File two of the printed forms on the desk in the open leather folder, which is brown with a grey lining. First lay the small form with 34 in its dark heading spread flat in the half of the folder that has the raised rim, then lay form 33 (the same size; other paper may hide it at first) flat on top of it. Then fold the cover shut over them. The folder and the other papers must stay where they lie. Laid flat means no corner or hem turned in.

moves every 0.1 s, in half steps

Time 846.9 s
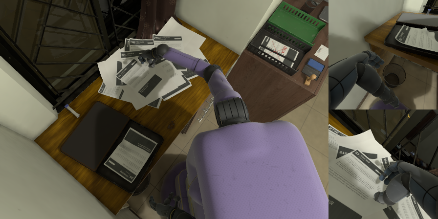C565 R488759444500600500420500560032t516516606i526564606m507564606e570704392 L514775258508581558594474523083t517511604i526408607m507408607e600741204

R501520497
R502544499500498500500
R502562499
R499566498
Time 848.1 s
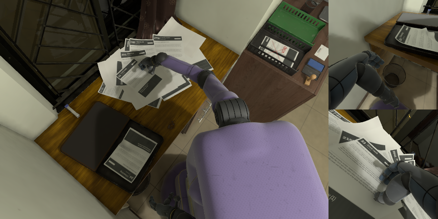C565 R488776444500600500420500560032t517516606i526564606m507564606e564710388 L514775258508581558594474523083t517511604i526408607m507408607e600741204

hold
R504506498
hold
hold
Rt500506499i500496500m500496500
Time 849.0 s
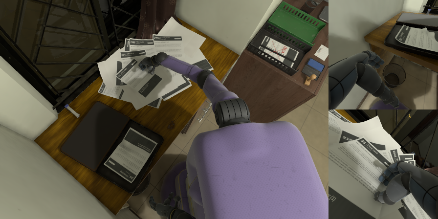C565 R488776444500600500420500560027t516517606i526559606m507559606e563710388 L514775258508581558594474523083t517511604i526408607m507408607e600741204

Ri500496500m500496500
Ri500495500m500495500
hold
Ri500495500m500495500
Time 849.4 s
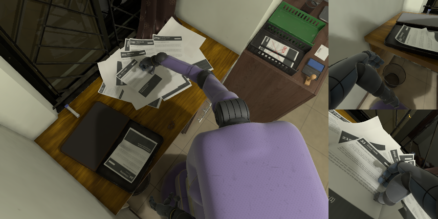C565 R488776444500600500420500560024t516515606i526555606m507555606e563710388 L514775258508581558594474523083t517511604i526408607m507408607e600741204

Ri500495500m500495500
Ri500495500m500495500
Ri500495500m500495500
Ri500495500m500495500
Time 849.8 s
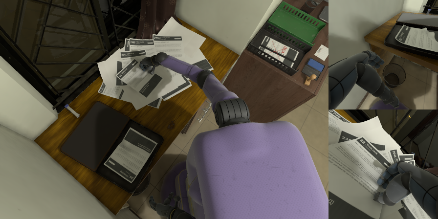C565 R488776444500600500420500560020t516515606i526550607m507550607e563710388 L514775258508581558594474523083t517511604i526408607m507408607e600741204

Ri500494500m500494500
Ri500494500m500494500
R506506495i500494500m500494500
Rt500505499i500496499
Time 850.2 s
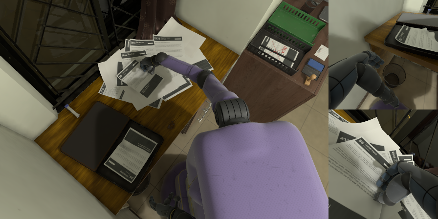C565 R488776444499600500420499560013t516515606i526544607m507544607e563710388 L514775258508581558594474523083t517511604i526408607m507408607e600741204

Rt501512498i500495497m500497498
Rt502520497i500490495m500494497
Rt502523495i500488493m500493496
hold
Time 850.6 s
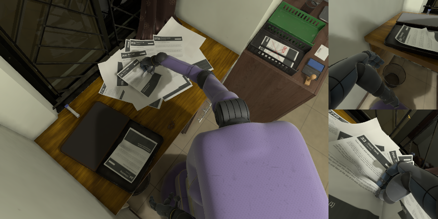C565 R488776444499600500420499560003t517523605i526542606m507542606e563710388 L514775258508581558594474523083t517511604i526408607m507408607e600741204

Rt502518495i500488494m500493497
hold
hold
Rt502517495i500488494m500493497
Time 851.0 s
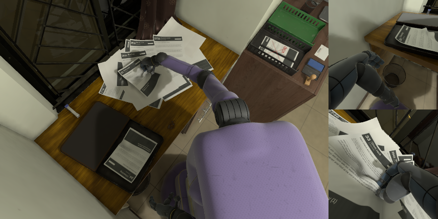C565 R488776444500600500420500560000t517525605i526540606m507540606e563710388 L514775258508581558594474523083t517511604i526408607m507408607e600741204

hold
hold
R504480494t501514496i500491495m500495498
R502452490500498500500t501512497i500493496m500496498
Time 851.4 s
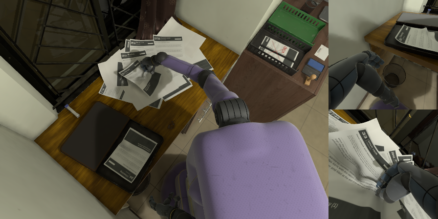C565 R488773443500600500420500560000t517525605i526540606m507540606e564710389 L514775258508581558594474523083t517511604i526408607m507408607e600741204

R494424481500488500500t501510498i500494497m500497499
R490412467500478500500t501508498i500495498
R482406455500472500500i500496498m500498499
R479414448500470500500t501507498
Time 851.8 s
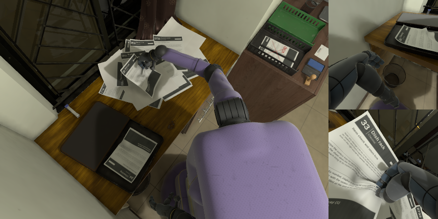C565 R484755436500600500411500546000t517525605i526540606m507540606e571704393 L514775258508581558594474523083t517511604i526408607m507408607e600741204

R474432437500468500500
R470454428500464500500t500506499i500497499
R467470421500462500500
R465482417500462500500
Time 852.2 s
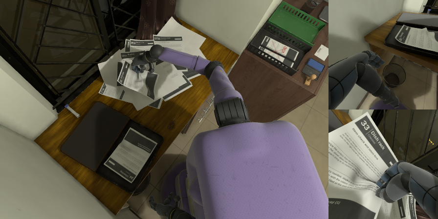C565 R477747420501600500402501520000t517525606i526540606m507540606e571700395 L514775258508581558594474523083t517511604i526408607m507408607e600741204

R464488415500462500500
R464488415498462501500
R464488413498460501500
R464488413500460500500
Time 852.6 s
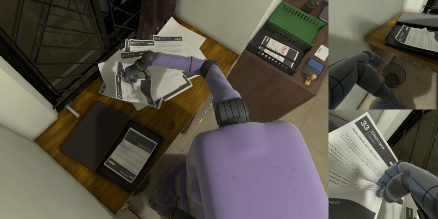C565 R469745402501600500400501490000t516525606i526540606m507540606e565699395 L514775258508581558594474523083t517511604i526408607m507408607e600741204

R464488413500462500500
R464490413500462500500
R462494410498462501500
R460496406498462501500
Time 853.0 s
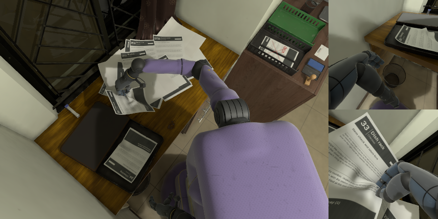C565 R460744383501600500407501462000t516525606i526540606m507540606e555698394 L514775258508581558594474523083t517511604i526408607m507408607e600741204

R460500404499462503500
R459500402501462502500
R461500402500462500500
R459500402500462500500
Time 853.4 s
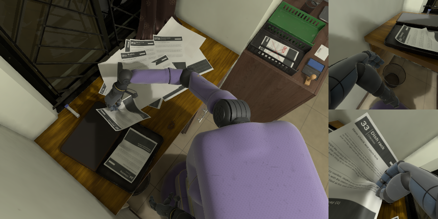C565 R451745362501600500422501437000t516525606i526540606m507540606e541704386 L514775258508581558594474523083t517511604i526408607m507408607e600741204

R460500404498462501500
R459500402498460501500
R461500402500460500500
R464500409501464502500
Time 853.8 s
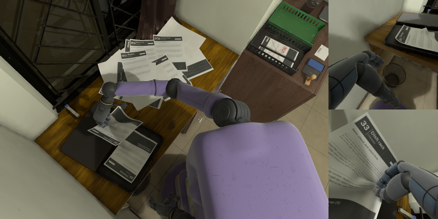C565 R441746341501600500444500417000t516525606i526540606m507540606e525707373 L514775258508581558594474523083t517511604i526408607m507408607e600741204

R477498444501478502500
R494496481
hold
hold
